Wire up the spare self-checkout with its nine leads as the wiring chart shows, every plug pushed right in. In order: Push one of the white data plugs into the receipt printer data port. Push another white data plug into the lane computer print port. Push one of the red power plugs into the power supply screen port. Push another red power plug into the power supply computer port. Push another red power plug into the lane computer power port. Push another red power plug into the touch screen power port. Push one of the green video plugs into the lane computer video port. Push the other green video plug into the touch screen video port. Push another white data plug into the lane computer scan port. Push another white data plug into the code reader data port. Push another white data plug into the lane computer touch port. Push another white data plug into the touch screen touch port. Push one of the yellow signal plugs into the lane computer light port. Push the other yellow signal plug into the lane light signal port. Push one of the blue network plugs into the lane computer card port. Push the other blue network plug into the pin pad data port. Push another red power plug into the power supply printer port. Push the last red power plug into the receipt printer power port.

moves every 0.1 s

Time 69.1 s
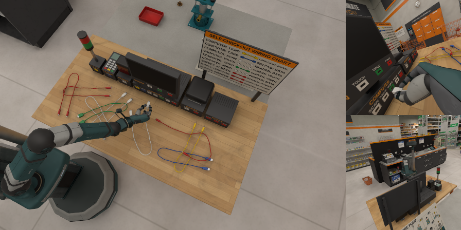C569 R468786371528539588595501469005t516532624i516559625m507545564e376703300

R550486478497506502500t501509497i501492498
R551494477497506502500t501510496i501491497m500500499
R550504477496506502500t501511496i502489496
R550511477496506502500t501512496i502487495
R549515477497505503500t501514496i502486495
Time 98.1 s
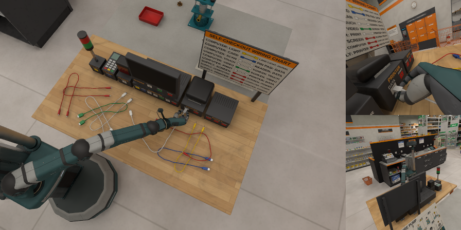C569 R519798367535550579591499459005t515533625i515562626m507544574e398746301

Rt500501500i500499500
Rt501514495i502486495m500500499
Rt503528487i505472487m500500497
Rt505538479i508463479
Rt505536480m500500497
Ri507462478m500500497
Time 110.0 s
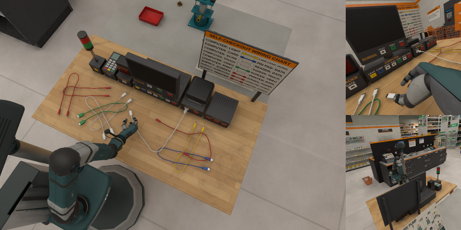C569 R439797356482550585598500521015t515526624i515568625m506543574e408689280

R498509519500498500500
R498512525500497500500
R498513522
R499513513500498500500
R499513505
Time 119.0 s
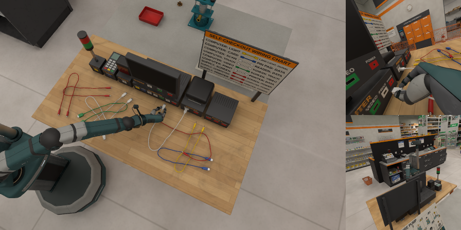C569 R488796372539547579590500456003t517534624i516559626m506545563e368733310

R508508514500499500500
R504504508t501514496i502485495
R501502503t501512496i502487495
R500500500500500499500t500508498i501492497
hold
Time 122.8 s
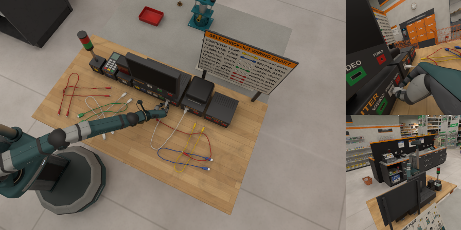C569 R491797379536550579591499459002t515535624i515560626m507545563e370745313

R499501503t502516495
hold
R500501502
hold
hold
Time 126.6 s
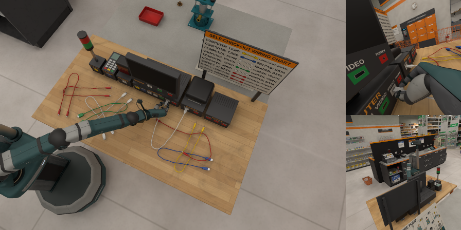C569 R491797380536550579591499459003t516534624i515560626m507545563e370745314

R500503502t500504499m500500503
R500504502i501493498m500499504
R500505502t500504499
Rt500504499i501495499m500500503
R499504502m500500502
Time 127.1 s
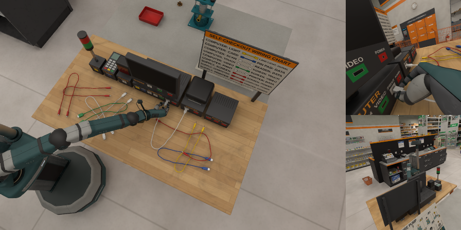C569 R491798380536550579591499459004t516533624i515560626m507544567e370747314

Rm500500502
R500503501m500500502
hold
Rt500503500
hold
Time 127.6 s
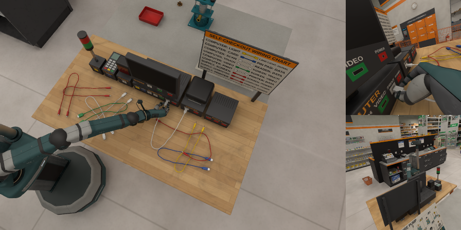C569 R491799380536550579591499459004t516533625i516560626m507544570e370747314

Rm500500501
hold
Rt501509497i501491497
Rt501516495i502484495m500500499
Rt502523491i504477491m500500497
R499501501
R499500501m500500497
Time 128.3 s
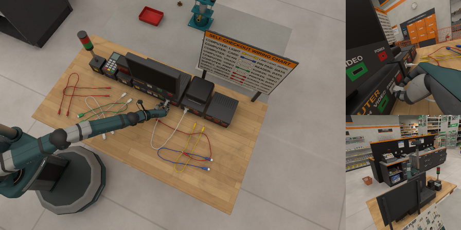C569 R491799380536550579591499459002t516534624i517559626m507544568e370747314

R500499501m500500497
R500498501i503477490m500500497
R499498502
R499498502t502521492m500500497
Rt503519493i504479492m500501498
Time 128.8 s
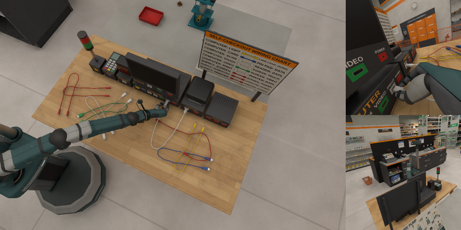C569 R491799380535550579591499459002t516535624i515559626m507544565e370747314

Rt503521492i504477491m500501498
hold
hold
Ri500476490
hold
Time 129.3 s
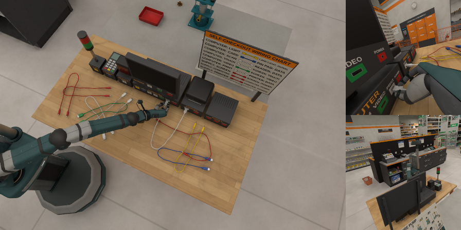C569 R491799380535550579591499459002t517535624i519560627m507545563e370746314

Rt501519493i500477491
Rt503519493i504478492
hold
Rt503518494i504479492
hold
R500500502t503517494
R500500503
R500500504i502480492
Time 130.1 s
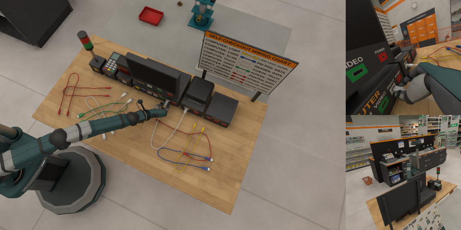C569 R491798380535550579591499459003t516535624i517560627m507545563e370747314

R500500506
R500500506
R500500506
R500500507500499499500
hold
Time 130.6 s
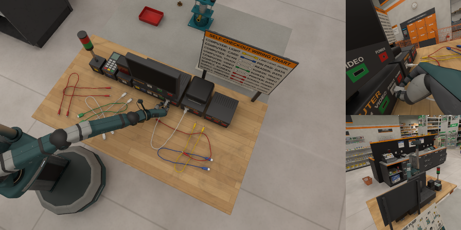C569 R492798381535550579592499460003t515535624i515560626m507545563e370748314

hold
hold
R500501507t506527489i506471487m500500501
R500501508t507538480i509461478
R500501509500499500500t507538479i509460477
R500500509
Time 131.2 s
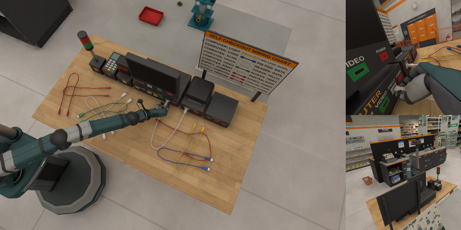C569 R492799381535550579592499460001t515536624i515560626m507545564e370749314

R500500509m500500499
Rt505537480i509459475
hold
hold
R500499505
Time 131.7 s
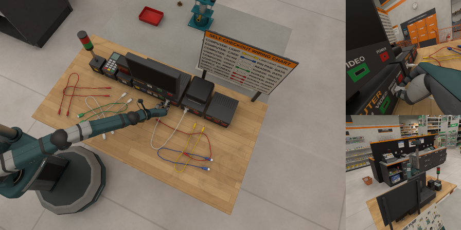C569 R492798381535550579592499460001t514536623i515560626m507545563e370749314

R499498502500500500500
R499498502
R500497502
hold
R499498504
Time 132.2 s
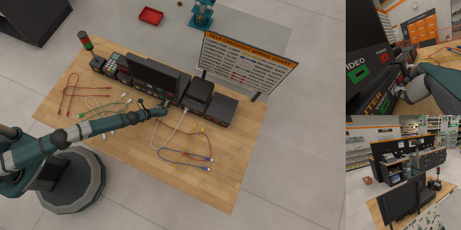C569 R492798381535551579592499460001t514536624i515560626m507545563e370748314

R499499505
R499500507
R499501508
R499502509
R499501509500499500500
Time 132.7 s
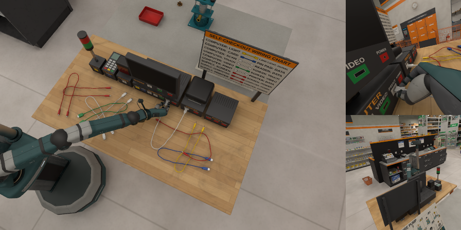C569 R492798381535551579592499460001t513536623i515560626m507545563e370749314

R498500510
R498499511
R499498511
R500499510500499499500
R501500510
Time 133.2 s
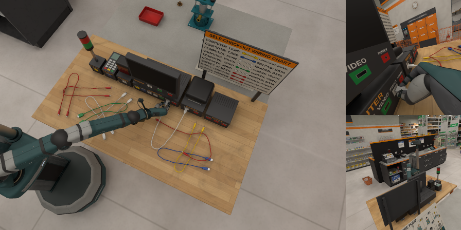C569 R492798382535551579592499460001t512537623i515561626m507545563e370750315

R500502508
R499503508
hold
R498503508
R498502508
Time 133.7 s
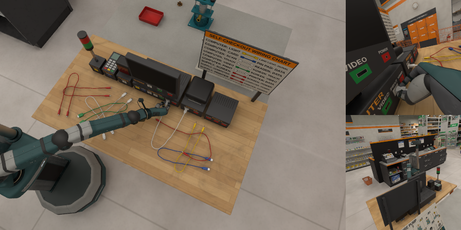C569 R492798382535551579592499460001t512537623i515561626m507545563e370752315

R499501508
hold
hold
hold
R499501505t504519493i504477491
R499500502500500500500t501500500i500499500
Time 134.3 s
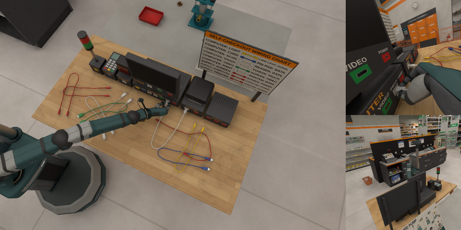C569 R492798382535551579592499460001t512537623i515561626m507545563e370751315

Rt500498500i500502500
Rt500496500i500504500
R499501502t501492500i500506499m500500502
Rt502493501i500504499m500497504
R499494497t502495501i500502499m500500505
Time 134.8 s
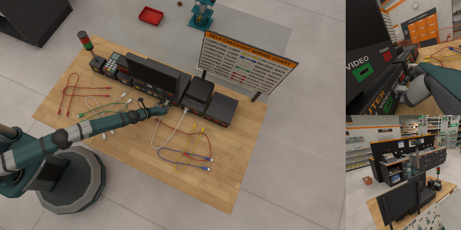C569 R492798383535551579592499460011t513530623i515568626m507544564e370751315

R498489494t502498501i500499499m499500506
R495486489500501500500i500498500m499500503
R492488485i500498500m500500502
R491491484500502500500m500500502
R492494486m500501503
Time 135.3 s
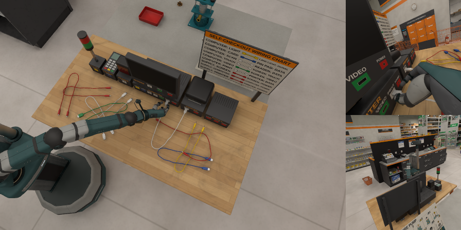C569 R489793377536550578591499459012t515528624i515567626m506544570e369737312

R496496492m500500502
Rm500500502
Rm500500502
hold
R500501500m500500502
R502504503
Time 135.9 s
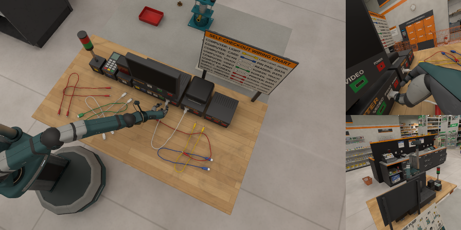C569 R489792375537551578591499458012t515528624i515566626m506544573e368734312

R504508506
R505511508500499500500
R505510508
R504509507
R503508505
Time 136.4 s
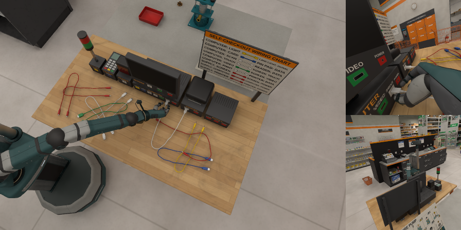C569 R491796379536551578591499459012t515528624i515566626m506544574e370743313

R502505503
hold
hold
hold
Rt500505500i500494500
R500500500500500500500
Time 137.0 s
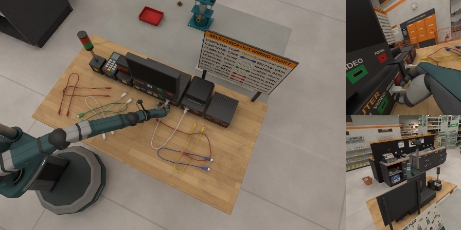C569 R491798380536551579591499459011t515528624i515565626m506544574e370745314

Rt500505500i500494500
Rt500505500i500499500
Rt500505500
Rt501507498i502490497
Rt502521492i504475490m500500497
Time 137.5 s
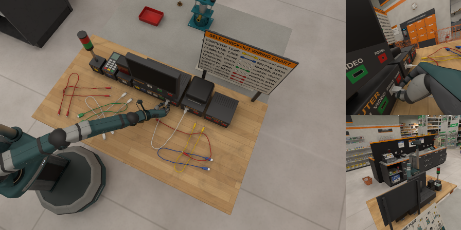C569 R491798380536551579591499459003t515534625i515562626m506544574e370746314

Rt505533483i508463480
Rt505537480i507461477m500500497
Ri505461477m500500497
Rm500500497
Rm500500497
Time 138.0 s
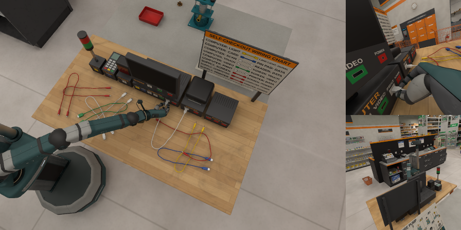C569 R491798380536551579591499459001t515536624i516560625m507544570e370746314

Rm500500497
hold
Rm500500497
hold
R499500501m500500497
R499500502
R499501503
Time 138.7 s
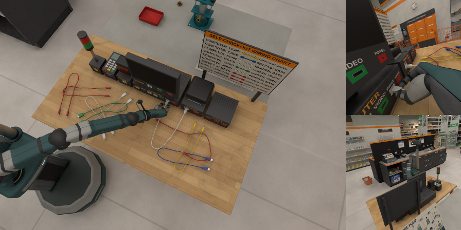C569 R491798380536550579591499459001t515536624i516560625m507544564e370746314

R500501504m500501498
R500501505500499500500
R500500506
R500500507
R500500508
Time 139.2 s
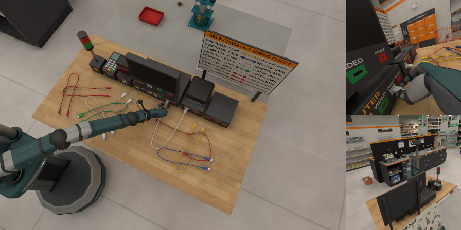C569 R492798380535551579591499460001t514536624i516560625m507545562e370747314

R500501508
R500501508
hold
hold
R500501505t504519493i504479492
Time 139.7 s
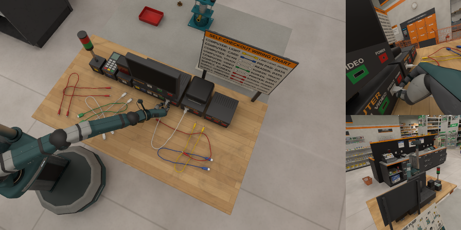C569 R492798380535550579591499460001t514536623i516560625m507545562e370748314

R499501502t501500500i500499500
Rt500498500i499502500
R500500503t499496500i498504500
R500500501500500500500t500493500i499505499m500500502
Ri500504499m500499507
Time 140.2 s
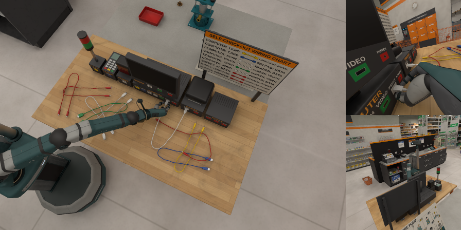C569 R491798381535551579592499460010t514530624i515566626m507545563e370747314

R499494498m500499505
R498489495i500499500m500499508
R495486488500501500500i500498500
R492488483500502500500m499500505
R491490484t501500501
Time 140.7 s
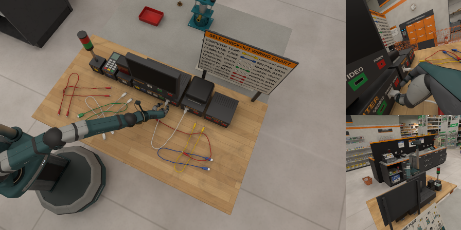C569 R489793375537550578591499458012t514528624i515566625m506543573e369738312

R492493487500501500500m500500502
R496497493
R499499497m500500501
hold
hold
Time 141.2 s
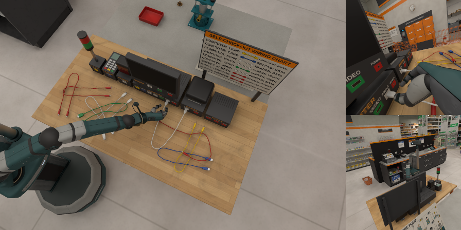C569 R488792373538550578590499457012t515528625i515566625m506543574e368732311

R497495496500500500500t500499500
R495489490500501500500
R492483484500502500500
R490481480500502500500
R491484482
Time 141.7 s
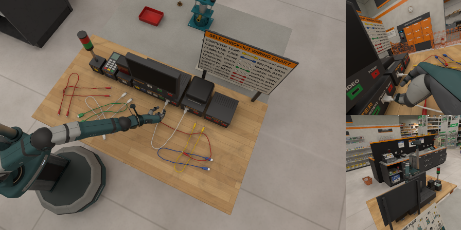C569 R484785366540550577589499455013t515527625i515566625m506543574e365723308

R493489486500501500500
R496495493
hold
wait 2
Rt500499500i500502501
Rt500491501i499512502
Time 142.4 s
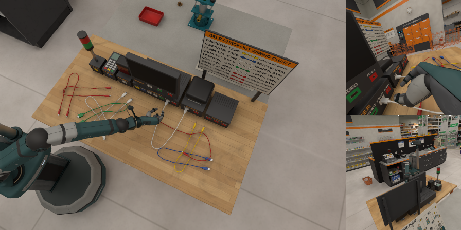C569 R483783363540550577589499454013t515527625i515566625m506543574e363718306

Rt500477502i499526502
Rt500467499i500533498
Rt501469497i501528496
Ri501515496
Rt500491498
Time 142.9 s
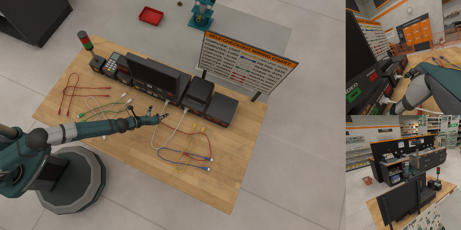C569 R483783363540550577589499454068t515491624i515603625m506543574e363718306

R500499499500500500500
hold
R500500499498499500500t500511501i500484500
R500502499496498499500i500482498
R499502499492497498500t500513501i500485496
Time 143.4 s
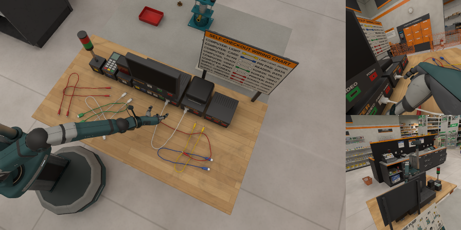C569 R483783363540552576589497455056t515496624i515592624m506543574e363718306

R499503498487494498500t500510496i501486483
R499504498484493497500t500511490i501489485
R499505498483492497500t501513483i501490489
R499505498482492497500t500510486i501491497
R499504498482491497500t501511491i501495500
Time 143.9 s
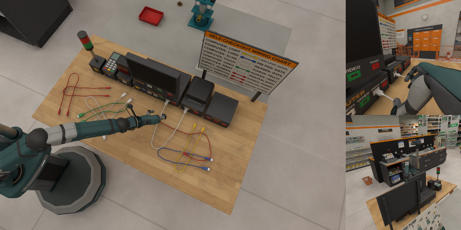C569 R482786362534569563594482470029t516514610i516574608m506543574e363718306

R499504497483491496500t501511496i501495500
R500504498483491496500t501510499i500495500
R500505498483491497500t500499499i500498499
R499505498483490497500t499499499i500497498m500500498
R499505498483490497500t500499500i500499500m500500501
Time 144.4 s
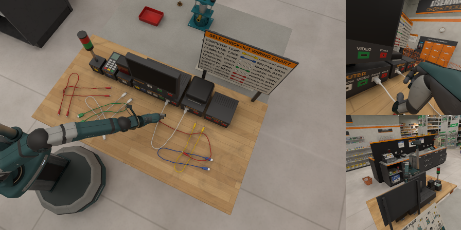C569 R482789360530584544595470493018t517522606i517568607m506543574e364719306

R499504498483490497500m500500501
R499505498483490497500t501504500m500500501
R499505498484490497500t500501500i500499500
R499505498484490497500t500504499i501496499m500500498
R499505498484489497500t500501500i500499500m500501500
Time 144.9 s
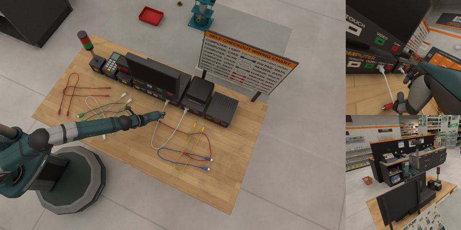C569 R481792358529593523592467520014t517525606i517566607m506543574e365721306

R499504499484489497500t500504499i500496499m500500499
R499505499484489497500t500501500i499502500m500500501
R499505498484489497500
R499505498484488497500
R498505498484488498500
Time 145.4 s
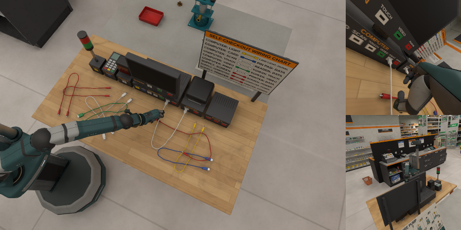C569 R481795356531595502583472547012t517528606i517567607m506543574e365723307

R499505499485488498500
R499505499485488497500
R499505498485488497500
R499505498485488497500
R499505498485487497500
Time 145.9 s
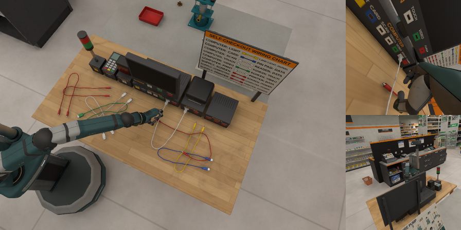C569 R481798354538591484569484570012t517527606i517567607m506543574e366725308

R499505498485487497500
R499504498486488498500
R499504498489490498500
R499503499492493499500
R499502499495495499500
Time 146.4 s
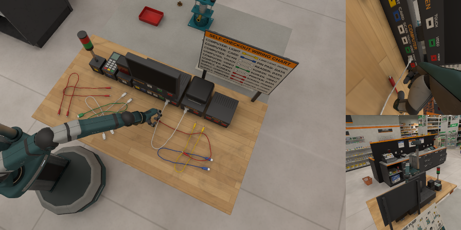C569 R481800353546585472554499584012t517527606i517567607m506543574e366727309

hold
hold
hold
R498504504499498499500
R495508508498496497500
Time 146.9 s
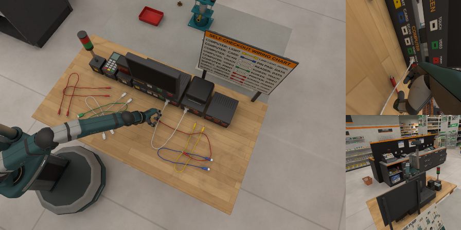C569 R480801354548583472550500586012t517527606i517567607m506543574e366727309

R494512511498495496500
R495513511498495496500
R496515507
R500514502
R505509497
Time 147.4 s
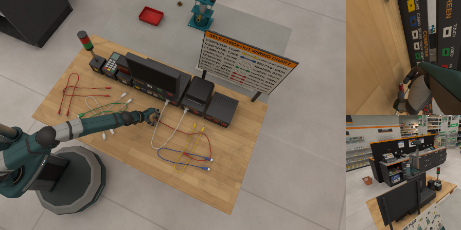C569 R479808357553580472546501589012t517527606i517567607m506543574e366729311

R509506494500501499500
R508506495
R506507497
R502506498500501500500
Ri500500501
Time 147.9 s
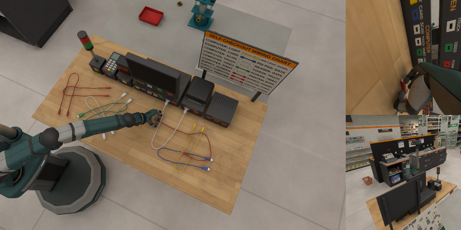C569 R482809356553580472547500588012t517528605i517566606m506543574e368733311

Rt501499501i500500502
hold
Rt501504501i500496502
Ri500496501
hold
Rt501503500i501495500
hold
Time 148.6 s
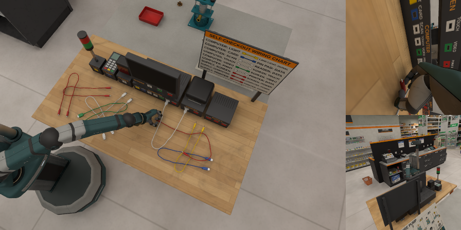C569 R482809356554580472547499588007t517531606i518563607m506543574e368733311

hold
Rt500497501i500496501
Ri500496501
hold
R500506498i501496501
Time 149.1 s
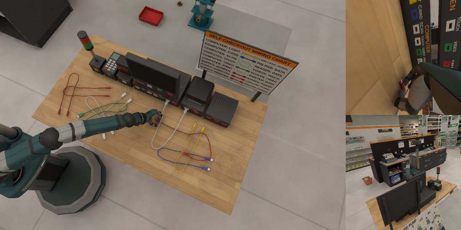C569 R482809356554580472547499588005t517531606i518559607m506543574e368733311

Rt501498500i501496501
hold
Ri500496501
Ri500496501
hold
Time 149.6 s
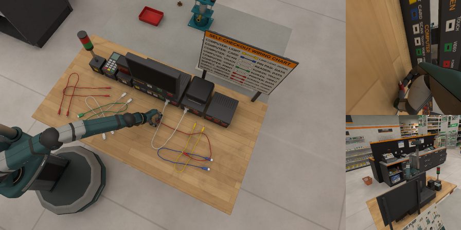C569 R482809356554580472547499588005t517529606i519554607m506543574e368733311

Ri500501501
Rt500504499i500498499m500500499
Rt501507498i501495498m500500497
Rt501509497i501492497
Rt501508497m500500497
